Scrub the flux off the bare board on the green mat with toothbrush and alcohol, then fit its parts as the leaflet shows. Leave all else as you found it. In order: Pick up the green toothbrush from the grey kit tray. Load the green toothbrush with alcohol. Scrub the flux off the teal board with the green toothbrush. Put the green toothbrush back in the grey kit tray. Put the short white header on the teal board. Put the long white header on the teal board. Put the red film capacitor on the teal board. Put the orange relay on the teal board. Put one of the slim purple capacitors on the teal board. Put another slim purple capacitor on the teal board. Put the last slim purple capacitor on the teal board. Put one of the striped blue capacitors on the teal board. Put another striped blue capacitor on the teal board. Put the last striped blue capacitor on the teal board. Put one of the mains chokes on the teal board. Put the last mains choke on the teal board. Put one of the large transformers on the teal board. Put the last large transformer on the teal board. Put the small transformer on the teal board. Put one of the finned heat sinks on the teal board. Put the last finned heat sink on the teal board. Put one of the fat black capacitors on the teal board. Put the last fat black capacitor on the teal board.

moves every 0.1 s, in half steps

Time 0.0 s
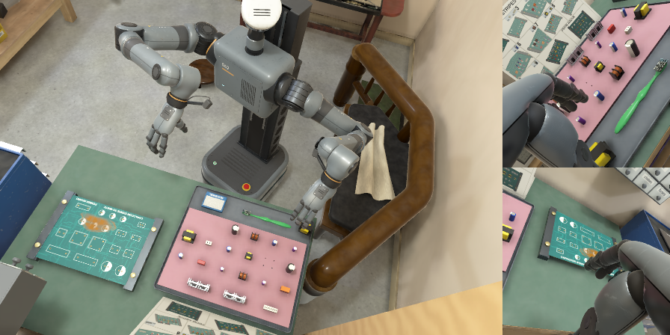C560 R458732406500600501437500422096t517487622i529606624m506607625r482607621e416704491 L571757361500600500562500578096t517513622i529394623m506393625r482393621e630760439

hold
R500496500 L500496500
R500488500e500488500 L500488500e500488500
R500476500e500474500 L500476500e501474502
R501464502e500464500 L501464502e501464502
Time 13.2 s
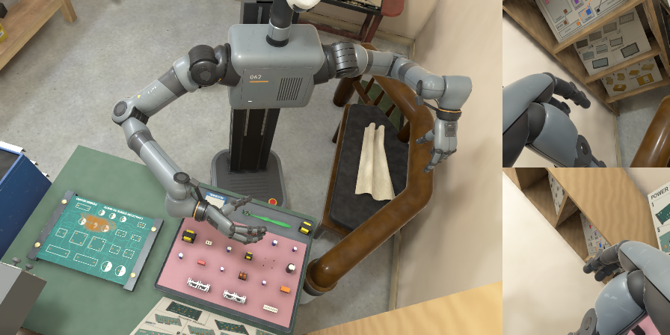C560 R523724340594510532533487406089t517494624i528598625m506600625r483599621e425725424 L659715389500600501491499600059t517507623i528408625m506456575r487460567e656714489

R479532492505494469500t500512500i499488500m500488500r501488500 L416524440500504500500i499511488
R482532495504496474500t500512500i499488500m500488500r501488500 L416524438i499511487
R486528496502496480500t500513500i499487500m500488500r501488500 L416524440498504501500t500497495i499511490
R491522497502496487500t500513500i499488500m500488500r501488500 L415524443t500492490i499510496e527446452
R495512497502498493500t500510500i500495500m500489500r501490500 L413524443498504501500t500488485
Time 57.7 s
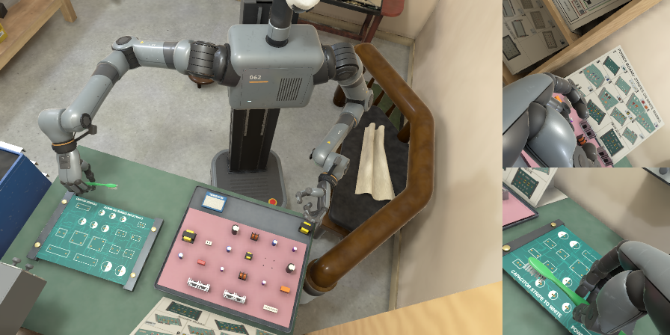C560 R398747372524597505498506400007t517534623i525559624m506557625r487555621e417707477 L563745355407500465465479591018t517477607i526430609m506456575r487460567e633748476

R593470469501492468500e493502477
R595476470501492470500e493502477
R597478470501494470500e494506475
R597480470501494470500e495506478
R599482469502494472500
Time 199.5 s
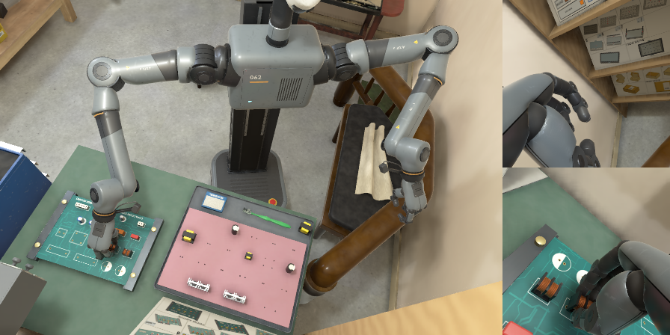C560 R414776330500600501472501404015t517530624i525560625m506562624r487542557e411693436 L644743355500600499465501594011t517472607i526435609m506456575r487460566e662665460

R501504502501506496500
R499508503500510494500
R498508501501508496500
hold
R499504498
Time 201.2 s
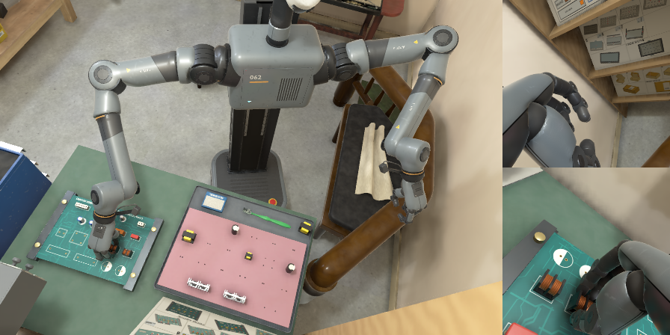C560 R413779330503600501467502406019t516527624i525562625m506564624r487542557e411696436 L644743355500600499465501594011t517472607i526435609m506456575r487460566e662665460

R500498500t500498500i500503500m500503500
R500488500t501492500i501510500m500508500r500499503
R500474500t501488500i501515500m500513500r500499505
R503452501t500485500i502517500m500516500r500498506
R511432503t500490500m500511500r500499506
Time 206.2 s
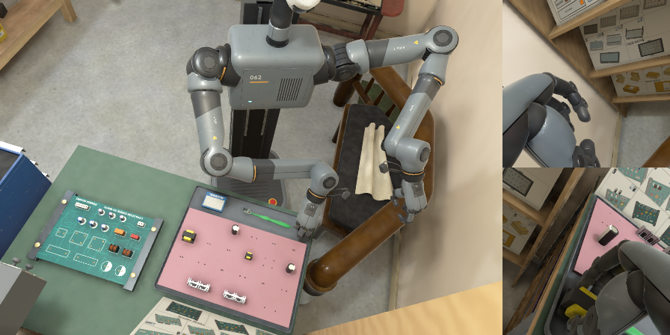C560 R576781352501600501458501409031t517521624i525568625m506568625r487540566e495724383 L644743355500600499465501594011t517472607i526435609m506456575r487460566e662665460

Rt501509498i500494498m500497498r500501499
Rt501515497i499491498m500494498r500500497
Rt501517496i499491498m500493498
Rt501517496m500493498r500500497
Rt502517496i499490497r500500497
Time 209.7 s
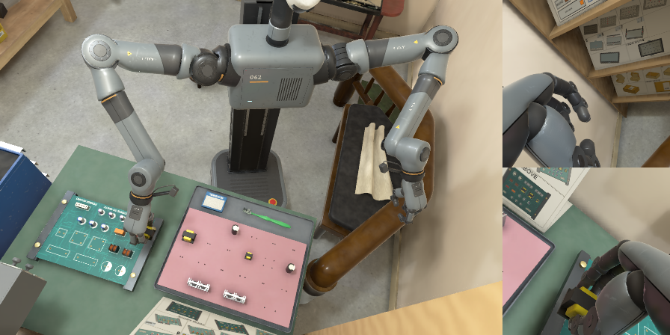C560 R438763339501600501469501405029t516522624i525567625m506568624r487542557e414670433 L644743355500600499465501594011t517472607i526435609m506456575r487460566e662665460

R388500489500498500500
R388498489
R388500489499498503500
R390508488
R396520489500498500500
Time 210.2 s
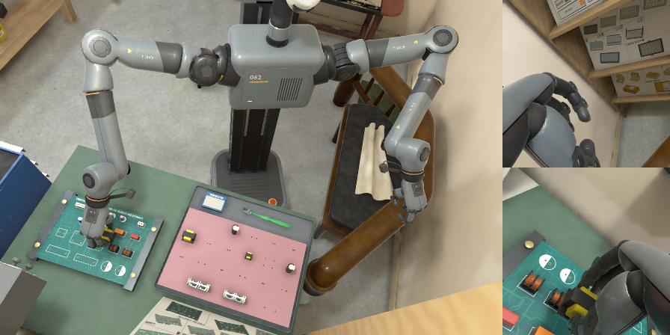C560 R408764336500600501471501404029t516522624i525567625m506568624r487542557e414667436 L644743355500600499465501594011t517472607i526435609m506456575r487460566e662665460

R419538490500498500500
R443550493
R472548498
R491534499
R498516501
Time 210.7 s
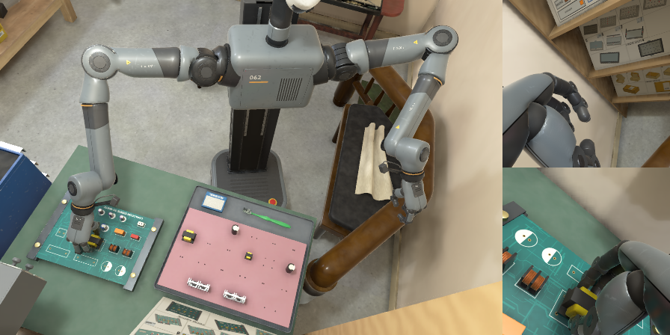C560 R398775335500600501472501404029t516522624i525567625m506568624r487542557e413676432 L644743355500600499465501594011t517472607i526435609m506456575r487460566e662665460

R500504500500498500500t503517497m500492498r500501500
hold
hold
R502504499502504499500
R502506499504506499500
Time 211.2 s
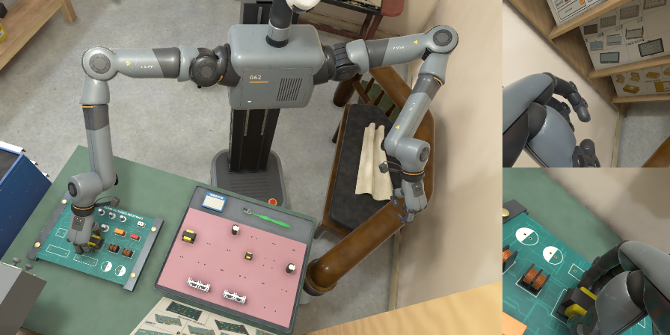C560 R398776334501600502471502404029t518522624i525567625m506567625r486543557e413676431 L644743355500600499465501594011t517472607i526435609m506456575r487460566e662665460

R502506499
R500504500500502500500
R497504499
R497504499
hold
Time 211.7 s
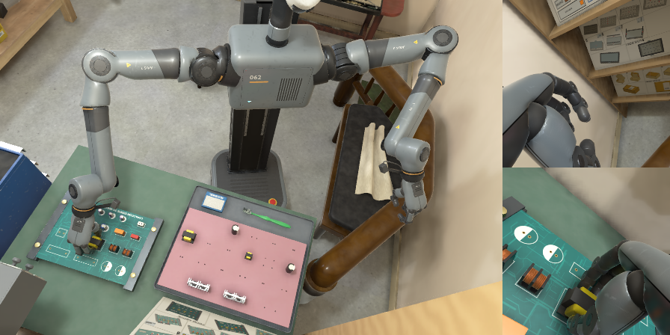C560 R398777334501600502470502405029t518522624i525567625m506567625r486543557e413678430 L644743355500600499465501594011t517472607i526435609m506456575r487460566e662665460

R501502502
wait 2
R500500500
hold
R500500500t501513497i499493498m500495498
R500502500t500504499i500498499m500498499
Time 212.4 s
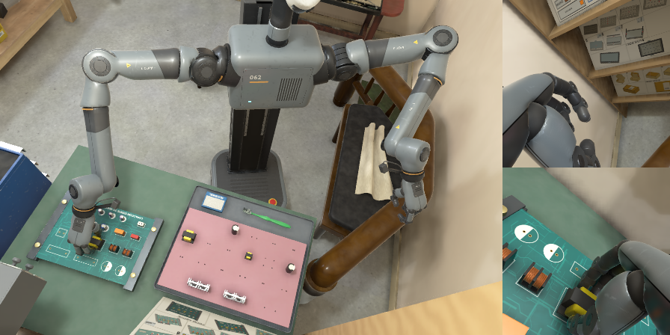C560 R398778334501600502470502405029t517522624i525567625m506567625r486543557e413678430 L644743355500600499465501594011t517472607i526435609m506456575r487460566e662665460

R500504500t500499500i500501500m500501500
Rt500499500i500501500m500501500
Rt500499500i500502500m500502500
Rt500498500i500502500m500503500
Rt500495500i501506500m500506500r500499501
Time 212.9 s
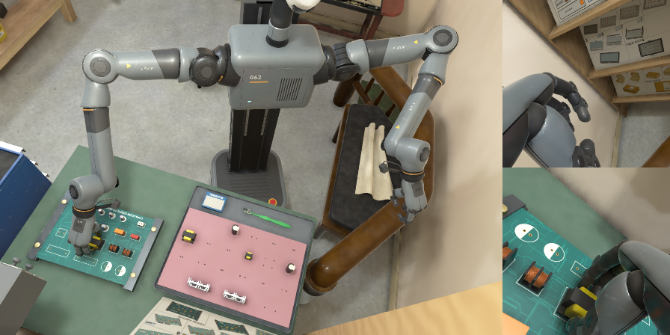C560 R398778334501600502470502405035t517518624i526570625m506570625r486543557e413678430 L644743355500600499465501594011t517472607i526435609m506456575r487460566e662665460

R500490500t500491500i501511500m500511500r500499505
R503476501i501512500m500512500r500497506
R504454501m500508500r500498506
R511438503r500499505
R537432505
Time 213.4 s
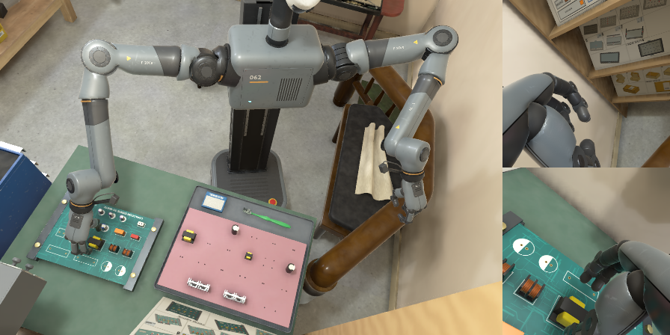C560 R400767334501600502470502405056t517510624i527583625m506583625r487540565e413673433 L644743355500600499465501594011t517472607i526435609m506456575r487460566e662665460

R566440509
R588462512r500500501
R600484513500498500500t500501500
R602496512
R602500512
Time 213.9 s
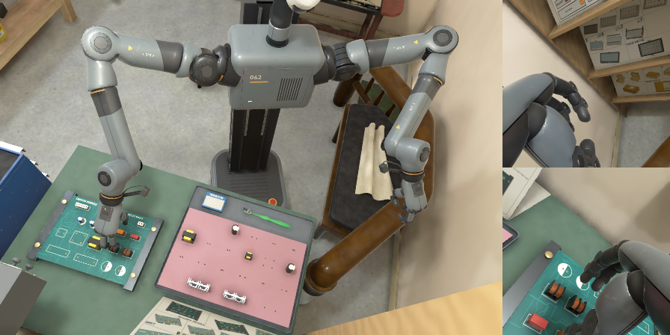C560 R424760337500600502470502404056t517511624i527583625m506583625r487540566e415666437 L644743355500600499465501594011t517472607i526435609m506456575r487460566e662665460

R605502513500500500500
R603502514498500501500
R603500514
R602500512
R604504511e498536467
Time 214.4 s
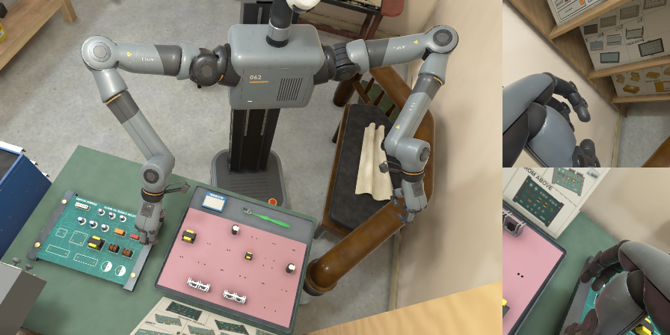C560 R452760341500600500470500405056t517511624i527583625m506583625r487540566e414671433 L644743355500600499465501594011t517472607i526435609m506456575r487460566e662665460

R600510511500498500500 Le500502500
R585524511
R566536511
R540538506
R518536503
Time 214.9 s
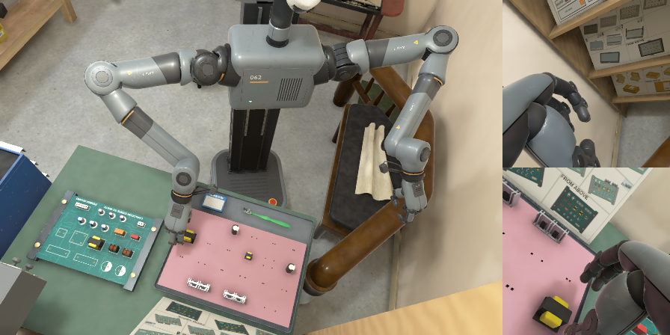C560 R470768343500600501471500404056t517511624i527583625m506583625r487540566e414683423 L644743355500600499465501594011t517472607i526435609m506456575r487460566e662665460

R504524501
hold
R500500500
hold
R502504499t500502500i500497500m500497500
R508522500t500504500i500495500m500495500
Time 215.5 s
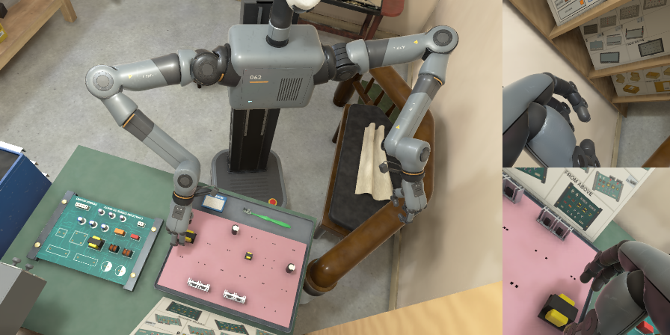C560 R471770343500600501471500404055t517511624i527582625m506582625r487540566e415686422 L644743355500600499465501594011t517472607i526435609m506456575r487460566e662665460

R514542498m500495500
R512546498t500504500i500495500m500495500
R506536498498500501500t500504500i500495500m500495500
R503522501t500504500i500495500m500495500
R501512502t499504500i500495500m500495500
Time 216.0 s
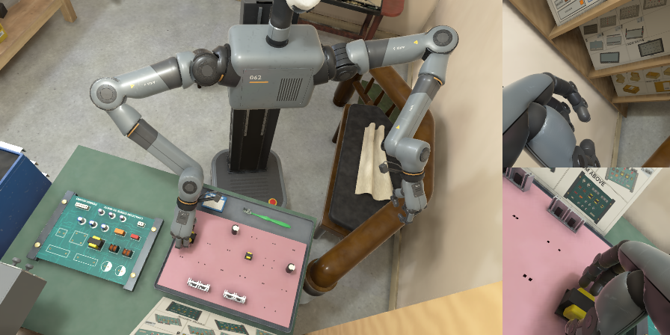C560 R473780342500600500471500404040t517517624i526574625m506574625r487540566e416694419 L644743355500600499465501594011t517472607i526435609m506456575r487460566e662665460

Rt499505500i500495500m500495500
Rt500505500i500495500m500495500
Rt500505500i500495500m500495500
Rt500501500i500497500m500499500
Rt501507498i500498499m500497498
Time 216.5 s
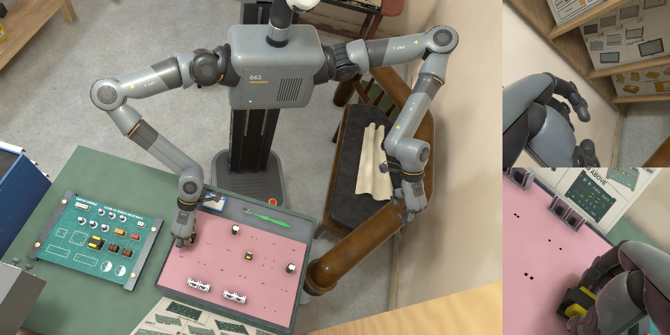C560 R473780342500600500471500404031t517521624i525568625m506569625r487540566e416694419 L644743355500600499465501594011t517472607i526435609m506456575r487460566e662665460

Rt501513497i500495499m500495498r500500497
Rt501518496i499493498m500493497
Rt501516496r500500497
Rt501516496i499491498m500492497r500500497
Rr500500497
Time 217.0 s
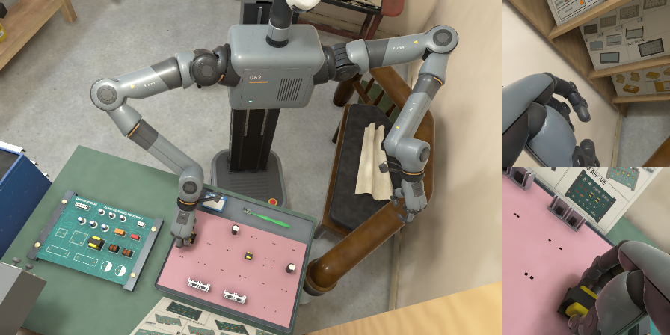C560 R473780342500600500471500404029t516523623i525568625m506568624r487540562e416694419 L644743355500600499465501594011t517472607i526435609m506456575r487460566e662665460

R500498500r500500497
R500492500
R500482500m500492498r500501497
R500466500
R496452501
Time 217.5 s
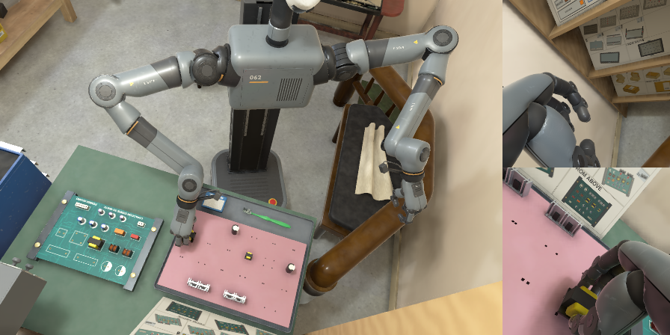C560 R473775342500600500471500404029t516523623i525568625m506568625r487541558e416692419 L644743355500600499465501594011t517472607i526435609m506456575r487460566e662665460

R479438500t502516497r500501499
R460434500
R432448498
R406468496
R394486495
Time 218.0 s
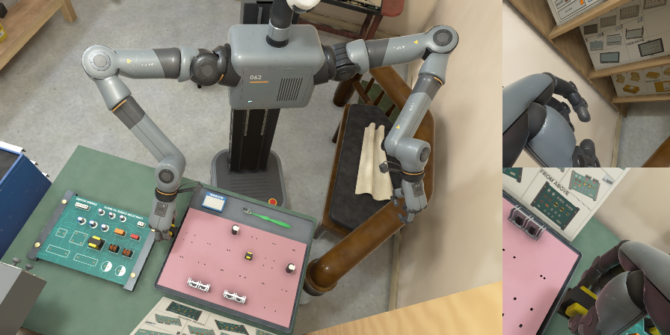C560 R456762342500600500471500404029t516523624i525568625m506568625r487542557e414675429 L644743355500600499465501594011t517472607i526435609m506456575r487460566e662665460

R392494496
R392498496
R391498494500500500500
R393500494
R392500496
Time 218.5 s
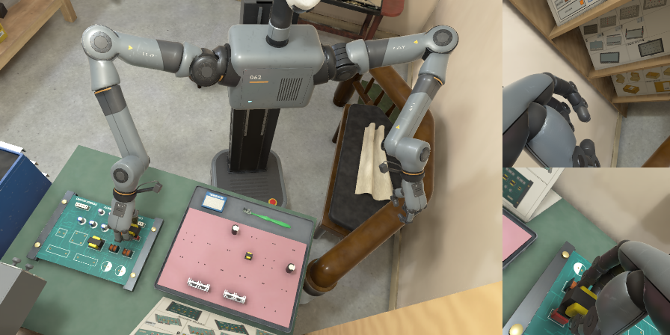C560 R427762341500600500471500404029t516523624i525568625m506568625r487542557e415665437 L644743355500600499465501594011t517472607i526435609m506456575r487460566e662665460

R390500497500500500500
R392498496500498500500
R394498495
R393500494
R393510494
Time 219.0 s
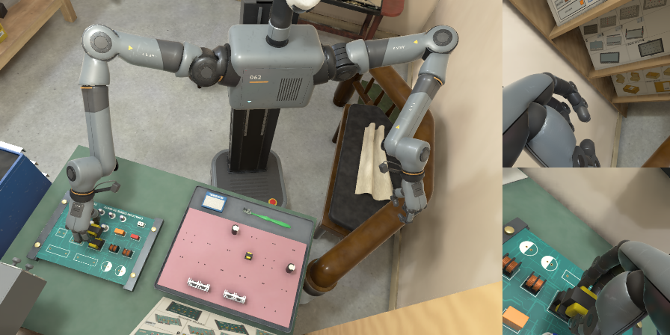C560 R397763340501600500472500404029t516523624i525568625m506568625r487542557e415665438 L644743355500600499465501594011t517472607i526435609m506456575r487460566e662665460

R400522496
R422538497
R449548497
R475546500
R490534501
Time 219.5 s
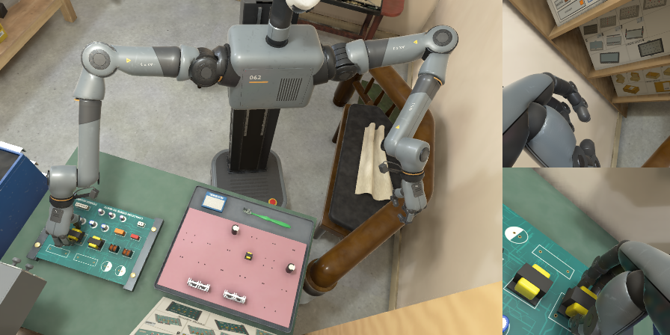C560 R382774339501600500472500404029t516523624i525568625m506568625r487542557e413674433 L644743355500600499465501594011t517472607i526435609m506456575r487460566e662665460

R498516501
R500504500
hold
hold
R500504500
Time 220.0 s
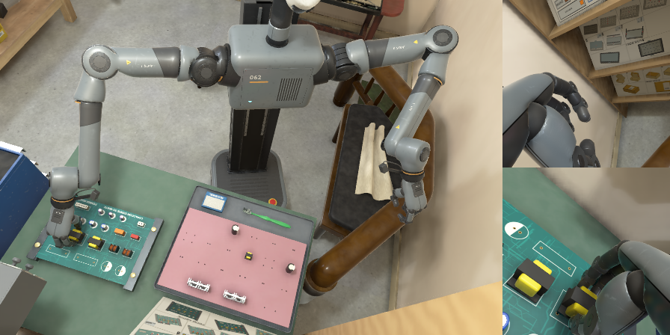C560 R382775339500600500472500404029t516523624i525568625m506568625r487542557e413676432 L644743355500600499465501594011t517472607i526435609m506456575r487460566e662665460

R500506500501502497500
R500506500
R500504500500500500500
R500504500
R500504500
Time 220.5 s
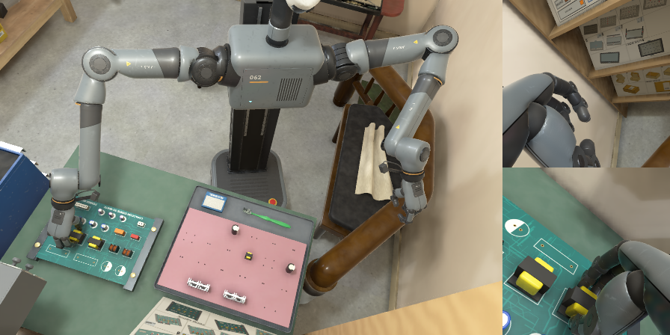C560 R382777339501600501472501404029t516523624i525568625m506568625r487542557e413677432 L644743355500600499465501594011t517472607i526435609m506456575r487460566e662665460

hold
R500504500
hold
hold
hold
R501502502t501508499i500496499m500496499
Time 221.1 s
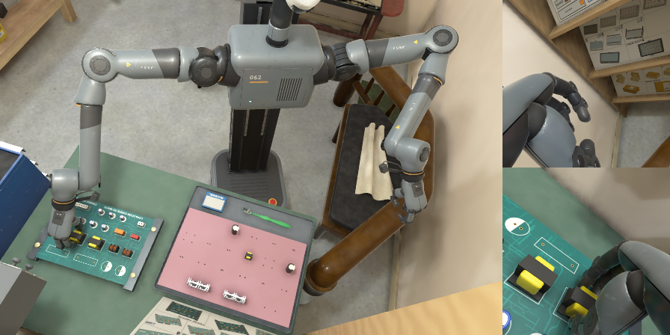C560 R382777339501600501472501404029t516523624i525568625m506568625r487542557e413678431 L644743355500600499465501594011t517472607i526435609m506456575r487460566e662665460

R501504502t500501500i500499500m500499500
Rt500499500i500501500m500501500
Rt500499500i500502500m500502500
R500500500t500499500i500503500m500503500
R500498500t500498500i500503500m500503500
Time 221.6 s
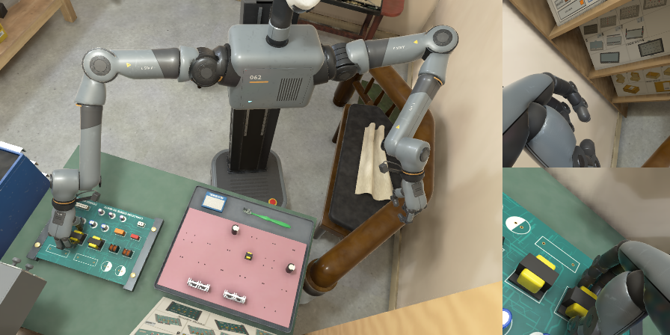C560 R382778339501600501472501404034t516520624i526571625m506571625r487542557e413678431 L644743355500600499465501594011t517472607i526435609m506456575r487460566e662665460

R500488500t500493500i501508500m500508500r500499504
R502474499i501508500m500508500r500499505
R506452500t501496500r500498506
R516434499i500502500r500499505
R547434496r500500504
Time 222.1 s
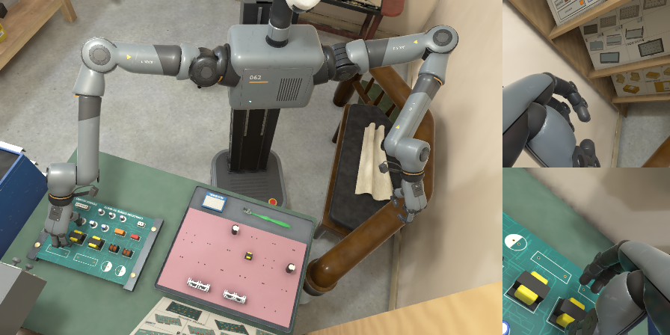C560 R384767339501600500471500404049t517514624i526579625m506579625r487540565e413672434 L644743355500600499465501594011t517472607i526435609m506456575r487460566e662665460

R580446494
R601468494
R611488493r500500501
R613498492
R612500490
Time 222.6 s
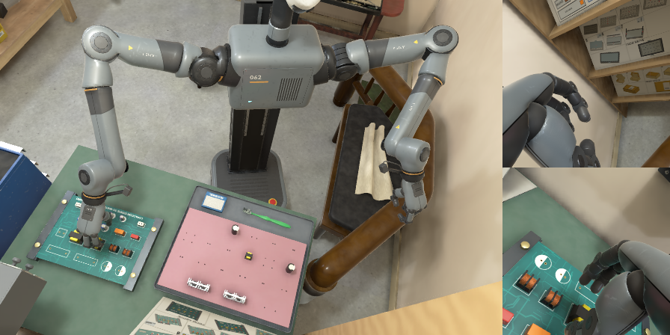C560 R412760337500600501471501404049t517514624i526579625m506580625r487540567e415665437 L644743355500600499465501594011t517472607i526435609m506456575r487460566e662665460

R612502490
R613502492500500500500
R613500492
R610500491
R610500491e501534462
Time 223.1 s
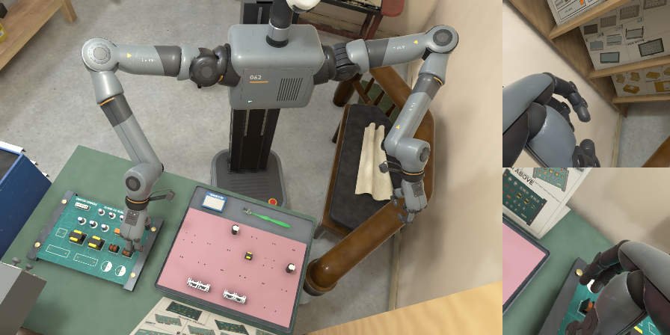C560 R443761334500600501471501404049t517514624i526579625m506580625r487540567e414672432 L644743355500600499465501594011t517472607i526435609m506456575r487460566e662665460

R613500492e503538455 Le503504501
R614498489
R611502493
R613500492
R613500492
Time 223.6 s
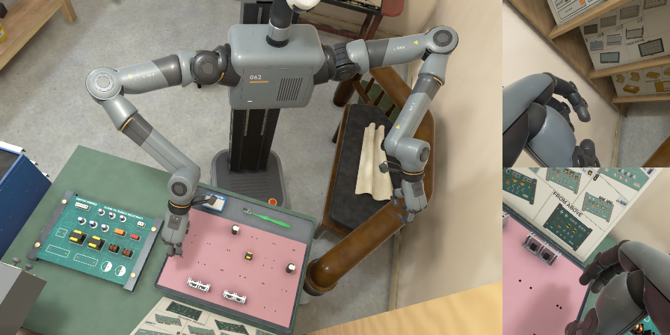C560 R473761331500600501471501404049t517514624i526579625m506580625r487540567e416685418 L644743355500600499465501593011t517472607i526435609m506456575r487460566e662666460

R613500492
R612500490e546556427
R612500490e555550426
R611500493e562548430 Le500500500
R611504493e573544431
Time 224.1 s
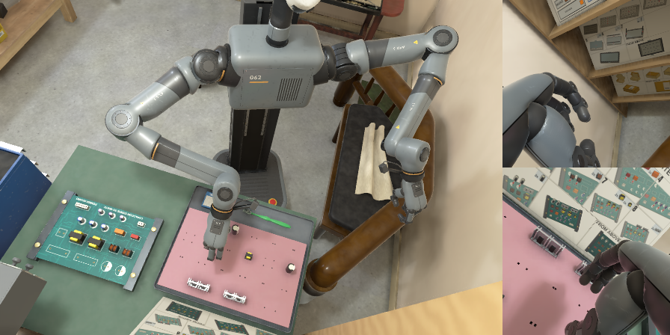C560 R504761329500600501471501404049t517514624i526579625m506580625r487540567e429701399 L644743355500600499465501593011t517472607i526435609m506456575r487460566e662665460

R609512493
R592526492498500501500
R570540495
R541544498
R517540501
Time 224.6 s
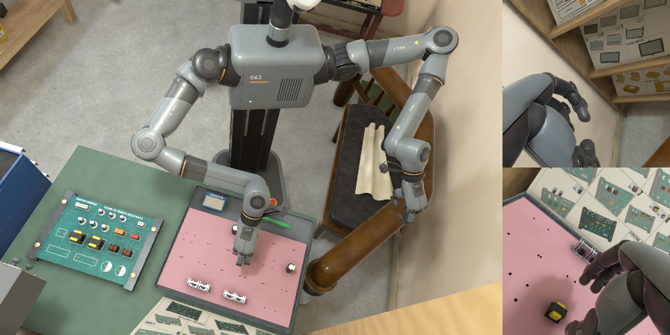C560 R523770327499600500471500404049t517514624i526579625m506580625r487540567e446711388 L644743355500600499465501593011t517472607i526435609m506456575r487460566e662666460

R504524501
R500508500
hold
hold
R510520497t500503500i500497500m500497500
R515542495500502500500t500505500i499495500m500494500e521514493
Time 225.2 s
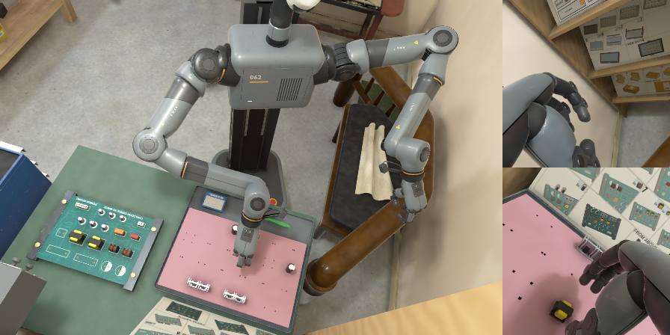C560 R523773327500600500471500404048t517514624i526578625m506579625r487540567e447713388 L644743355500600499465501594011t517472607i526435609m506456575r487460566e662666460

R511544496t500505500i499495500
R505532496t500505500i499494500m500494500
R500522500t500505500i499494500m500494500
R499512503t500505500i499494500m500494500
Rt500505500i499494500m500494500
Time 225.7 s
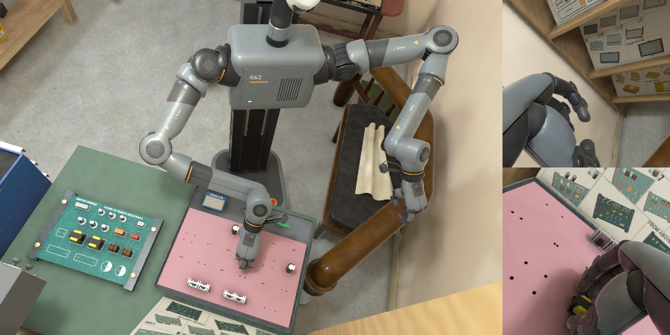C560 R525781326500600500470500404030t517522624i526569625m506569625r487540567e450716387 L644743355500600499465501594011t517472607i526435609m506456575r487460566e662665460

Rt500506500i499494500m500494500
Rt500506500i499494500m500494500
Rt500506500i499494500m500494500
Rt500506499i499493499m500494499
Ri500497499m500498499
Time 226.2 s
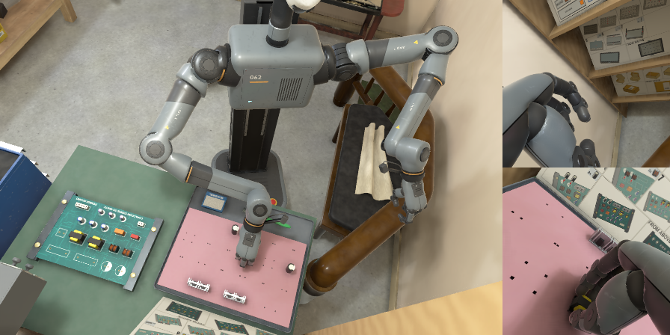C560 R525781326500600500470500404017t517528625i525561625m506561625r487540567e450716387 L644743355500600499465501594011t517472607i526435609m506456575r487460566e662665460

Rt501512497i500495498m500496498r500500498
Rt502518494i499493497m500494496r500500497
Ri499492497m500493496r500500497
Rt501518495i499490497m500491497r500500497
Rt501517495m500491497r500500497
